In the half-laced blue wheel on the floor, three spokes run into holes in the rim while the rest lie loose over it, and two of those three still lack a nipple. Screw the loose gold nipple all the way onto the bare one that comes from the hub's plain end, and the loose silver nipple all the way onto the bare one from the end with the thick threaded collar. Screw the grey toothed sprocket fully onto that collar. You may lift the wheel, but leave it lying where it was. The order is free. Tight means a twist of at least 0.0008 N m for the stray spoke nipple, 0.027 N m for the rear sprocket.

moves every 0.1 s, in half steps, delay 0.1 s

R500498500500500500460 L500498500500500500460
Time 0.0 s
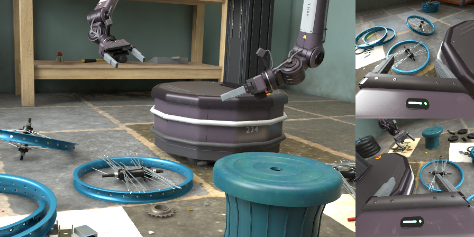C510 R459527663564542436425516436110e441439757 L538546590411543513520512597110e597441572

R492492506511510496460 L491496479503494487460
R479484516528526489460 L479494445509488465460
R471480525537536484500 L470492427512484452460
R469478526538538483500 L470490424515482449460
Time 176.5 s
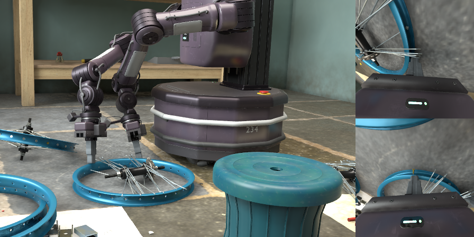C510 R435605603506597476548518586000e451514687 L473610629528588462494541591000e477495611

L491502498
L483502498
L486498498
L496492499
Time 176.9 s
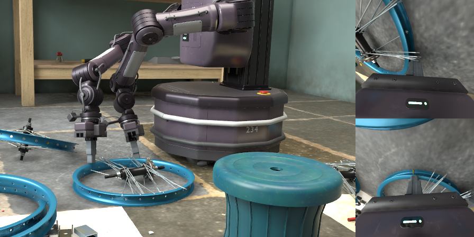C510 R435605603506597476548518586000e451514687 L470610629528588462494541591000e477495612

L516490500
L534490503
L527498505
L509506502
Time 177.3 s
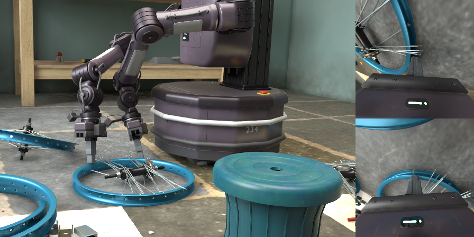C510 R435605603506597476548518586000e451514687 L474608629528588462494541591000e477494610

L493508499
L481504497
L477504496
L480504496
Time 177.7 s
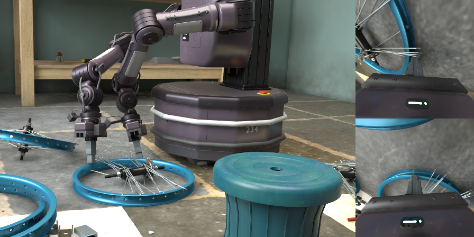C510 R435605603506597476548518586000e451514687 L472610629528588462494541591000e477495611

L486498498
L496492499
L517490502
L534490503
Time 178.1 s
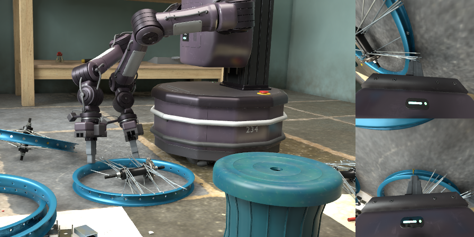C510 R435605603506597476548518586000e451514687 L470609628528588462494541591000e477495612

L527496505
L509506502
L493508499
L484506497
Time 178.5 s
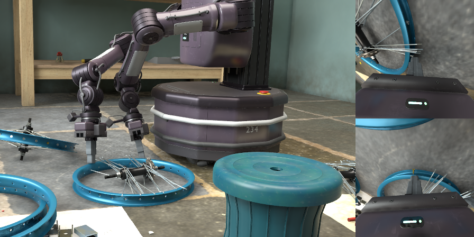C510 R435605603506597476548518586000e451514687 L475609629528588462494541591000e478494610

L480504496
L479504497
L484498497
L496492499
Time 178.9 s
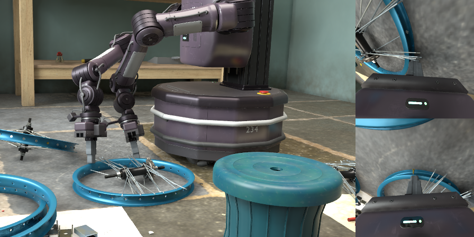C510 R435605603506597476548518586000e451514687 L470610628528588462494541591000e477495612

L517488502
L534490506
L526498504
L508506499
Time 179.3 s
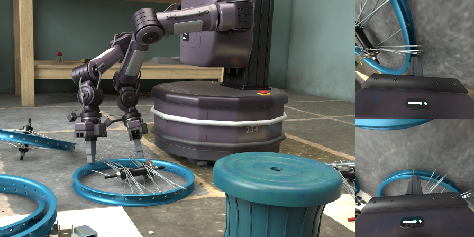C510 R435605603506597476548518586000e451514687 L474608629528588462494541591000e477494610

L494508498
L483506498
L479504497
L480502496
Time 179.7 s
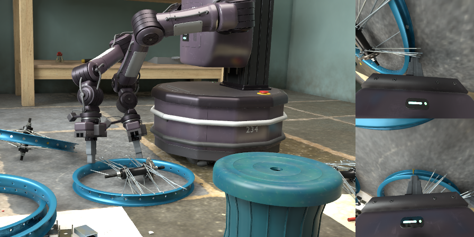C510 R435605603506597476548518586000e451514687 L472610629528588462494541591000e477495611

L486498498
L496494499
L517490502e501490490
L533488505e500486487
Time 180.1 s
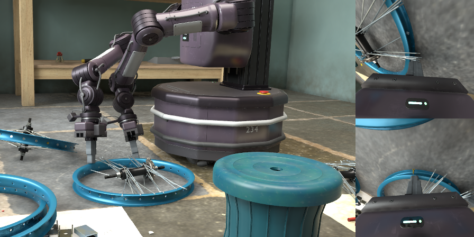C510 R435605603506597476548518586000e451514687 L470609628528588462494541591000e477495611

L527496505
L509506502
L493508499
L483506498
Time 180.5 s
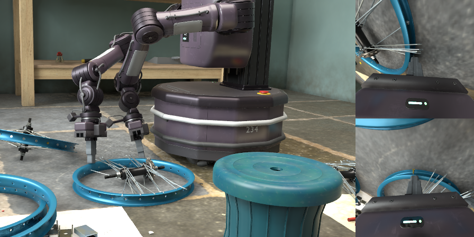C510 R435605603506597476548518586000e450514687 L475609629528588462494541591000e477494610

L480504496
L480504496
L487498497
L497492497
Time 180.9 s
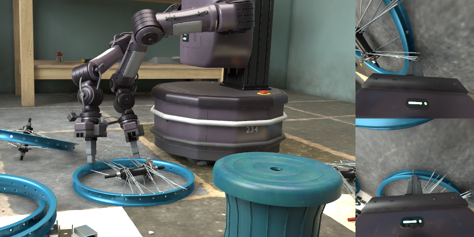C510 R435605603506597476548518586000e450514687 L470610628528588462494541591000e477495612

L517488502
L534490506
L526498504
L507506501
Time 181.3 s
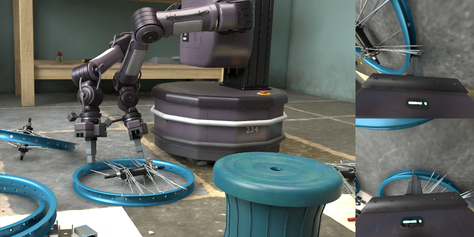C510 R435605603506597476548518586000e450514687 L475608629528588462494541591000e477494610

L493508499
L483506498
L480504496
L480502496
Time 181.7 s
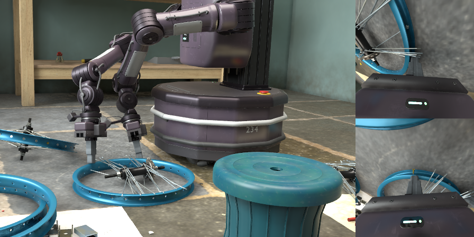C510 R435605603506597476548518586000e450514687 L472610628528588462494541591000e477495611

L486498498
L494494498
L511490502
L526488504
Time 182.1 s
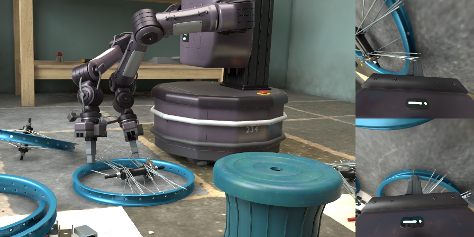C510 R435605603506597476548518586000e450514687 L470609628528588462494541591000e477495612

L526490504
L519494503
L511496502
L507496501
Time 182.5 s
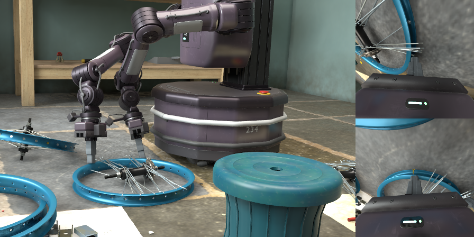C510 R435605603506597476548518586000e450514687 L475608629528588462494541591000e477493609

L504498501
hold
hold
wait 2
L496502499
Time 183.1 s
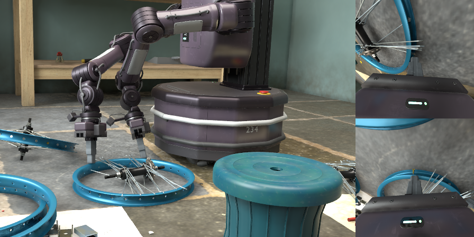C510 R435605603506597476548518586000e450514687 L476607629528588462494541591000e477493609

L491504498500498503500
L494508498
L496508499500500500500
L490506499
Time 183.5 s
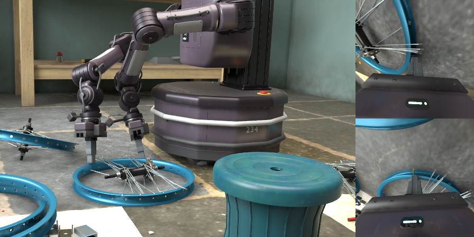C510 R435605603506597476548518586000e450514687 L475609629527589463493541591000e478494609

L483506498
L481506497
L483504496
L487498497
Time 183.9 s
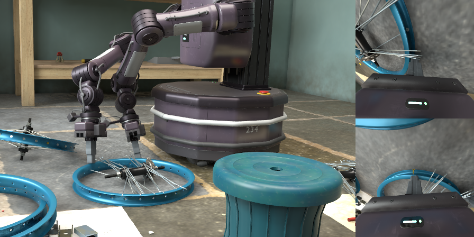C510 R435605603506597476548518586000e450514687 L471610628527589463494541591000e477495611

L496492499
L516488503
L533490505
L524498502
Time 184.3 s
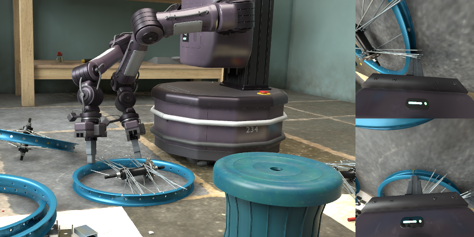C510 R435605603506597476548518586000e450514687 L473609628527589463494540591000e477494610

L507506501
L494508500
L486506498
L480504496
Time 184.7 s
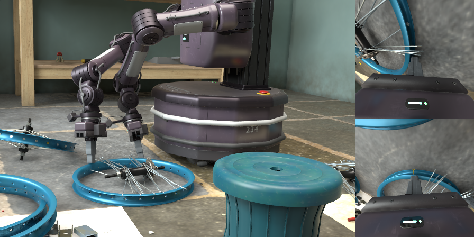C510 R435605603506597476548518586000e450514687 L474610629527589463494541591000e478495610

L480502496
L486498498
L496492499
L511490502
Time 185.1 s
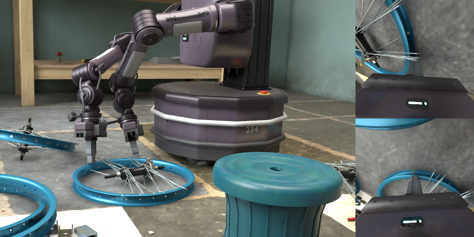C510 R435605603506597476548518586000e450514687 L470610628527589463494541591000e477495611

L525490505
L526490504e500490494
R502502501 L520494501
L511496502
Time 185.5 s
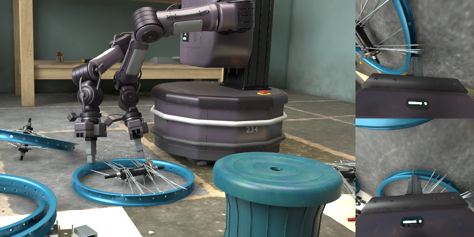C510 R435605603506597476548518586000e450514687 L474608629527589462494541591000e477493609

L507498501
L503498500
hold
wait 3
L493502499
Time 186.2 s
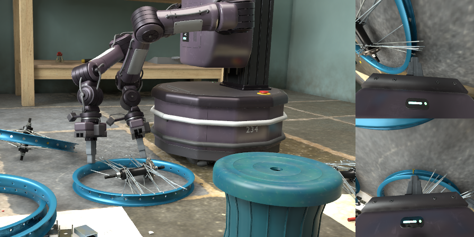C510 R435605603506597476548518586000e451514686 L476608629527589463494541591000e477493609

L487506500499502502500
L493508499
L497510500500500500500
L496508499
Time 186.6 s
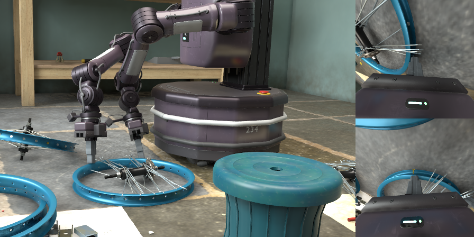C510 R435605603506597476548518586000e451514686 L474609629527589462494541591000e477494610

L491504498
L490502497
L490502497
L491496498
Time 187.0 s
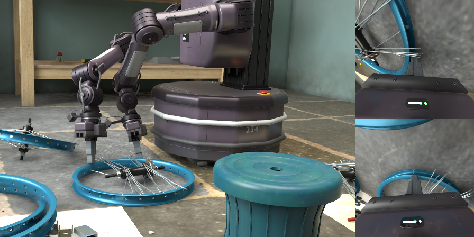C510 R435605603506597476548518586000e451514686 L473610629527589462494541591000e477495611

L494490498
hold
hold
hold
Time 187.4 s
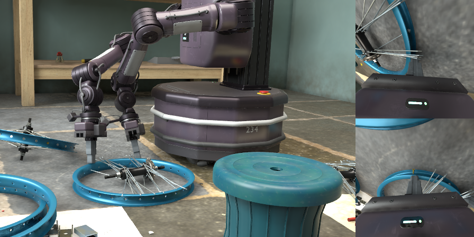C510 R435605603506597476548518586000e451514686 L471609628527589462494541591000e477494611

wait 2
Le495486515
Le490470533
L499498502e490466539
L499496502e493472533
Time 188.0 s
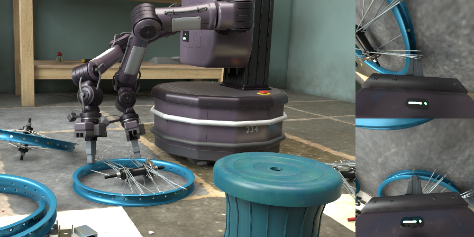C510 R435605603506597476548518586000e451514686 L471609628527588462494541591000e476490614

L502484507e495480515
R502500501 L505474510e497478503
R500494503 L512476505503500503500
R500486506500502497500 L520484496506498505500e503486460
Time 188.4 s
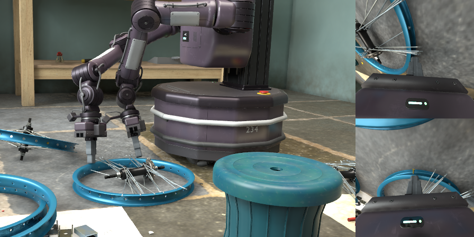C510 R435605603506597476548518586000e451514686 L472606630526589462494541591000e475484618

R493488515497506495500 L526492485508498507500e508500438
R486494522494510492500 L528496479509498508500e513506427
R484500528492514491500 L530496478509498508500e520506425
R486500525494514492500 L528496479509498508500e524510426
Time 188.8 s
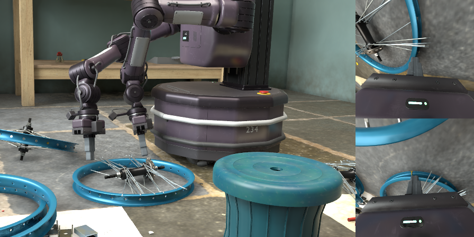C510 R433604607509596473554518582000e448515691 L478604626522592468490534593000e477483606

R491508513497508495500 L526500482508498507500e522514440
R497518503498504496500 L519506487506500505500e518514457
R503522497e509502487 L509510492e511516478
R502520494e511500481 L503512500e505518491
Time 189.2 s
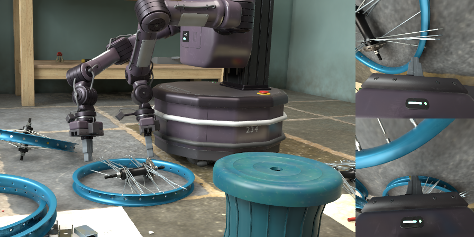C510 R431607609512595470559517579000e446517696 L482605623518595473489529595000e482485593

R501510496
L500504500
hold
R500498500
hold
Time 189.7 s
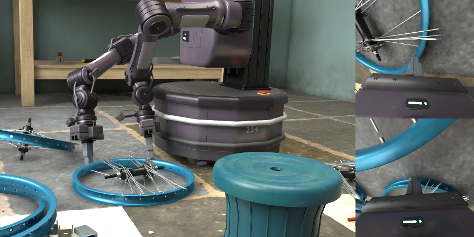C510 R431609608512595470559518579000e447517694 L482605623518595473489529595000e483487592

hold
R495498490
R490500481
R492504485
R495506493
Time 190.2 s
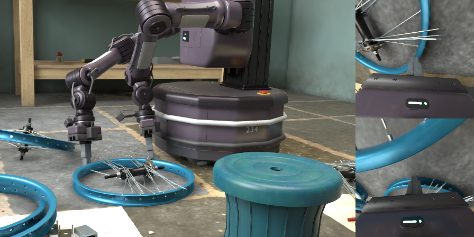C510 R430609606512595470559518579000e449516691 L482605623518595473489529595000e483487592

R494502498
R494498498
R494498498
R496498499
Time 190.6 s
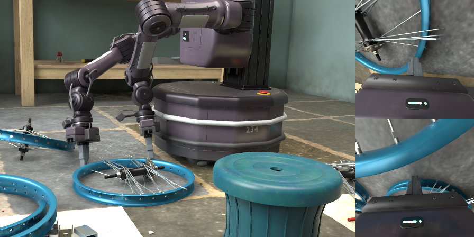C510 R429610605512595470559518579000e451516687 L482605623518595473489529595000e483487592

R493498499
R493496499
R497492500
R500490503
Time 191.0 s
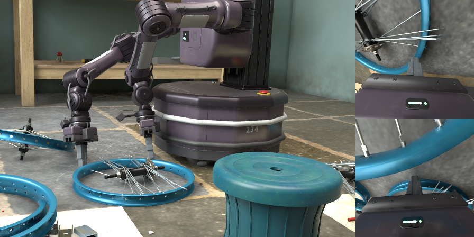C510 R427610605512595470559518579000e452515685 L482605623518595473489529595000e483487592

R506492508
R513496516
R514500520
R514502517
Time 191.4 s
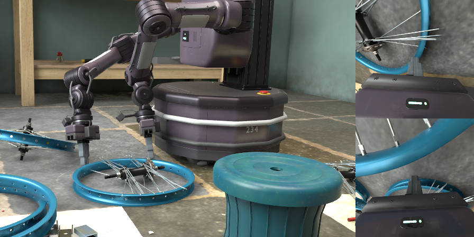C510 R429609607511595470559518579000e449516690 L482605623518595473489529595000e483487592

R509500511
R503500508
hold
hold
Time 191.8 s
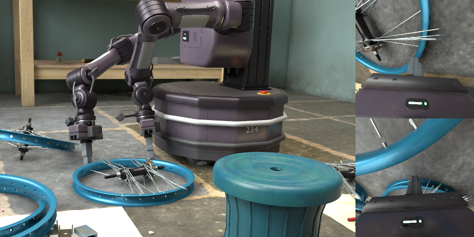C510 R431609609511595470559518579000e447517695 L482605623518595473489529595000e483487592

hold
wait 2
R507498495
R512498492
R511498493
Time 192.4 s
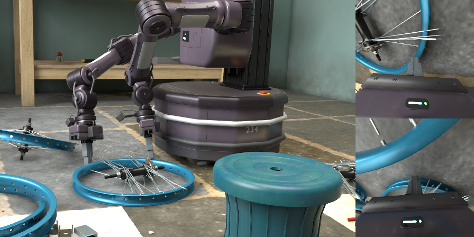C510 R431609608512595470559518579000e447518695 L482605623518595473489529595000e483487592

R508498494
R505498494
R507498492
R508498491
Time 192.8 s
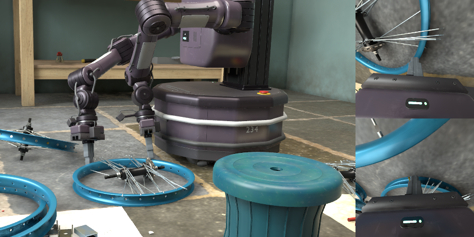C510 R432609608511595470560517578000e448518694 L482605623518595473489529595000e483487592

R508496491
R508496494
R505496497
R502498501
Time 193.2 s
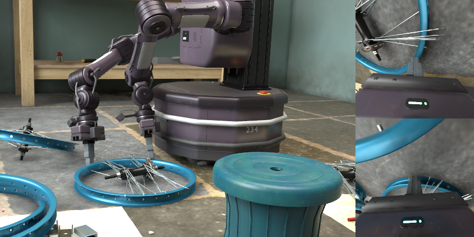C510 R433609607511595470559518578000e448518693 L482605623518595473489529595000e483487592

R496498505
R493498508
R492498506
hold
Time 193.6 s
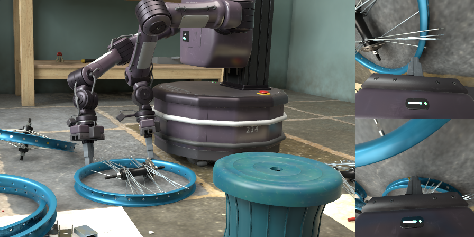C510 R432609607511595470559518579000e448518693 L482605623518595473489529595000e483487592

hold
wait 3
R492500493500498500500
R488502487
R491504489500498500500
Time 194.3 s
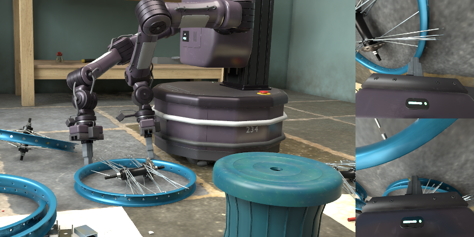C510 R431609607512595470559518579000e448517692 L482605623518595473489529595000e483487592

R494508495
R495504493
R497498492
hold
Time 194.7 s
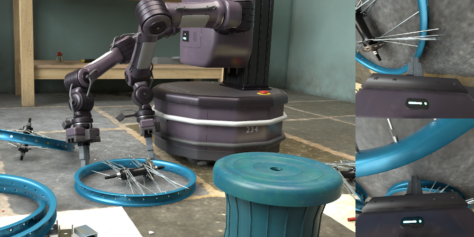C510 R429610605512595470558517579000e452516686 L482605623518595473489529595000e483487592

hold
hold
hold
hold
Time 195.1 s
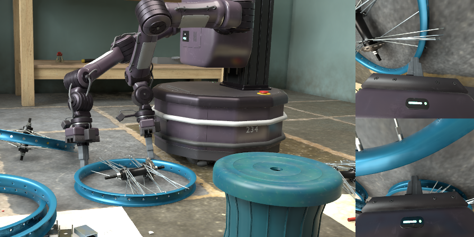C510 R429610604512595470558517580000e452515685 L482605623518595473489529595000e483487592

R502500501
hold
R502500501
hold
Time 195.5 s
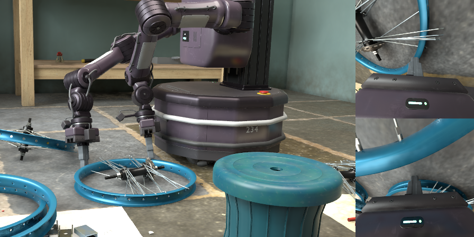C510 R429610604512595470558518579000e452515685 L482605623518595473489529595000e483487592

hold
R502496501
R503492503
R506494502503500503500
R507496504503498505500
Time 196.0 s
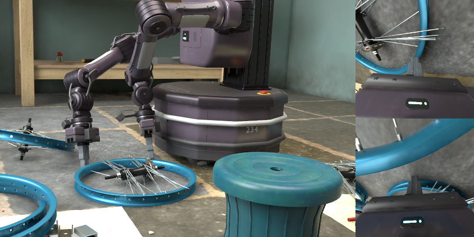C510 R429610604512595470558517579000e452515686 L482605623518595473489529595000e483487592

R507502501
R500506500
R495502493
R491498489
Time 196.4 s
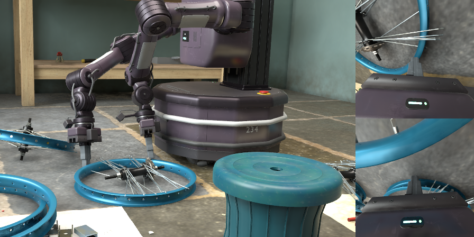C510 R430610605510595472557517580000e452516686 L482605623518595473489529595000e483487592

R491500489
R492498491
R495492493
R500492500
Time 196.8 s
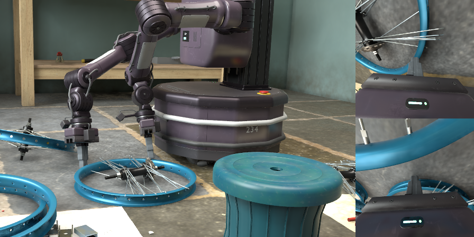C510 R428610602511595472557517580000e456513679 L482605623518595473489529595000e483487592

R511498512
R516502521
R511504515500500500500
R503504503
